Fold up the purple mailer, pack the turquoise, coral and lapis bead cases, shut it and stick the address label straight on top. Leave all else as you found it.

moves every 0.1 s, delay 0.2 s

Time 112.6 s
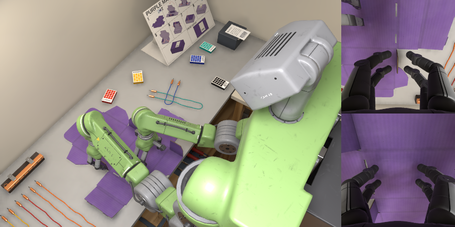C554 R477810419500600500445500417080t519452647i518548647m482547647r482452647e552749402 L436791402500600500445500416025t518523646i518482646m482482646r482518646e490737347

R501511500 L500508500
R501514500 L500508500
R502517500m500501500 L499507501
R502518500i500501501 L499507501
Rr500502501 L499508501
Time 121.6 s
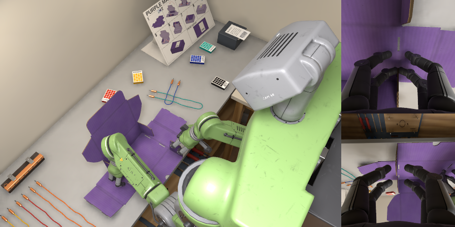C554 R510791421461588526445499417026t518479646i518521646m482521647r482479647e610748389 L453810392499600501445500416026t518521647i518479647m482493641r482507642e504747334

R497518505501500502500
R494519505
R492518505
R491518505
R494513504
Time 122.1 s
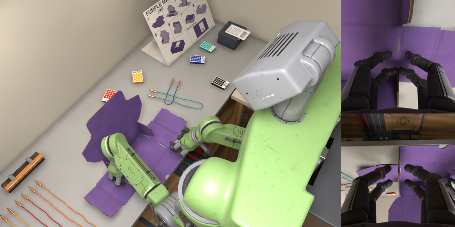C554 R509799423458587527445500417026t518479646i518521646m482521647r482479647e609749388 L453810392499600501445500416026t518521647i518479647m482493641r482507642e504747334

R497506502
hold
hold
Rm500499500r500501500
Rt500504500i500495500m500495500r500505500
hold
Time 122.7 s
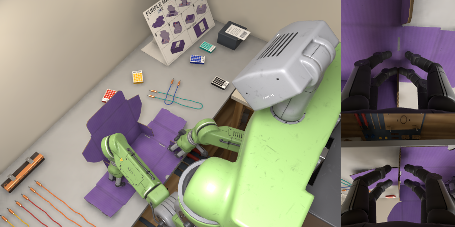C554 R507803425458587527445500417026t518479646i518521646m482521647r482479647e607751388 L453810392499600501445500416026t518521647i518479647m482493641r482507642e504747334

Rt500504500i500495500m500495500r500505500
Rt500504500i500495500m500495500r500505500
Rt500504500i500495500m500495500r500505500
Rt500504500i500495500m500494500r500505500
Rt500504500i500495500m500494500r500505500
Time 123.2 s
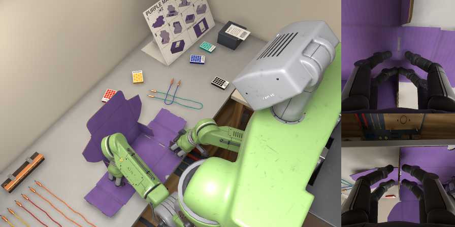C554 R507803424458587527445500417013t518485646i518514647m482514647r482486647e607751388 L453810392499600501445500416026t518521647i518479647m482493641r482507642e504747334

Rt500504500i500495500m500494500r500505500
Rt500504500i500495500m500494500r500505500
Rt500504501i500499500r500501500
Rt500504500m500499499
Rt500505500i500500499
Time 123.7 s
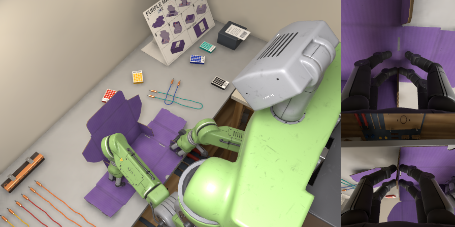C554 R507803424458587527445499417002t518491647i518509647m482507648r482490648e608751388 L453810392499600501445500416026t518521647i518479647m482493641r482507642e504747334

Rt500509495i500484493m500484492r500517492
Rt500516490i500471484m500471483r500529484
Rt500522486i500464477m500463476r500535477
Rt500521487i500466478m500465477
Rm500466478
R500499500499500498500i500467479m500467478
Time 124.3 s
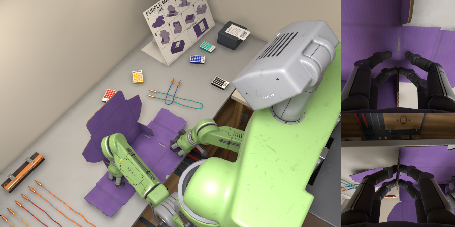C554 R507803424458587527445499417000t518494646i518507646m482504646r482492646e607751388 L453810392499600501445500416026t518521647i518479647m482493641r482507642e504747334

R498498501497500495500
R495497502494500490500
R492496504491500486500
R490495505490500484500
R489496505489500483500
R489496505489500483500
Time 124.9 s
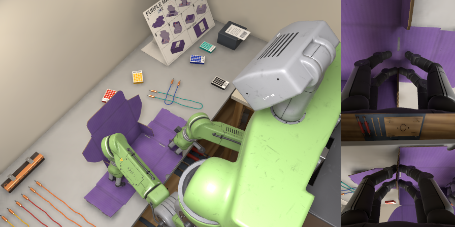C554 R505802425471594519444500417000t518494646i518507646m482505646r482492646e593753391 L453810392499600501445500416026t518521647i518479647m482493641r482507642e504747334

R488497506488500483500
R488499507488500483500
R489500507488500483500
R489501506489500483500
R489502506489500483500
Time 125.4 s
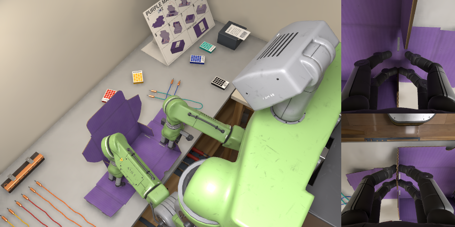C554 R500800428499600500445500417000t518493646i518506646m482505646r482492646e568749400 L453810392499600501445500416026t518521647i518479647m482493641r482507642e504747334

R492502505491500487500
R497502502495501493500
hold
hold
Rt500500498i500492495r500534479
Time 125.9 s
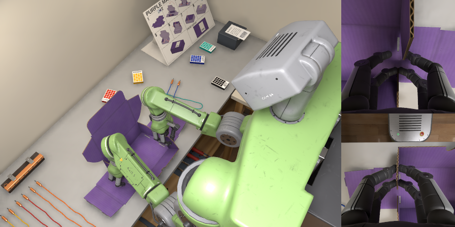C554 R496800430520597487445500417000t518493646i518506646m482505646r482492646e554743406 L452811392499600501445500416026t518521647i518479647m482493641r482507642e504747334

Rt500491499i500506500
Rt500492497i500506499
Rt500492497i500506499
Rt500489501i500507500
Rt500493503i500509501
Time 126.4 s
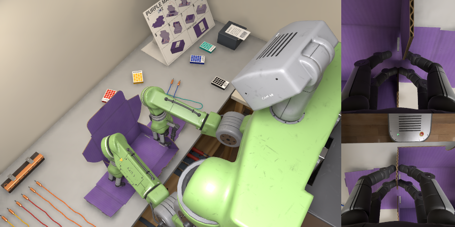C554 R497800430519597487444500417009t518486644i518510645m482504646r482492646e554743406 L452810392499600501445500416026t518521647i518479647m482493641r482507642e504747334

Ri500507501
hold
hold
R498504501501500502500
R495507503502500504500
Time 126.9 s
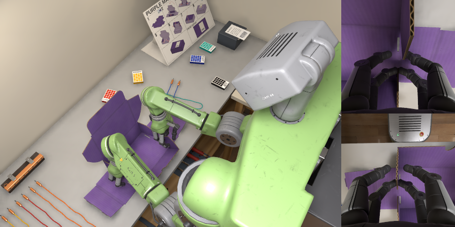C554 R497800430520597487444500417025t518478646i518519646m482504646r482492646e554743406 L452810392499600501445500416026t518521647i518479647m482493641r482507642e504747334

R493510504503500505500
R493512504504500506500
R493514504505500506500
R494515503505500507500
R495515503504500507500
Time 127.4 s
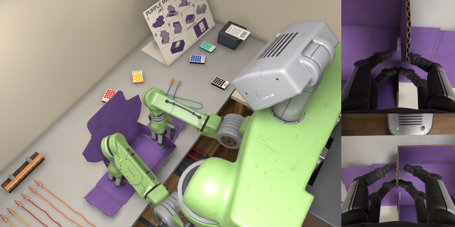C554 R493803432512599492445500417026t518478646i518520646m482504646r482492646e556747406 L452810392499600501445500416026t518521647i518479647m482493641r482507642e504747334

R497515502504500506500
R498515501504500506500
R499514501503500505500
R500510500502500503500
hold
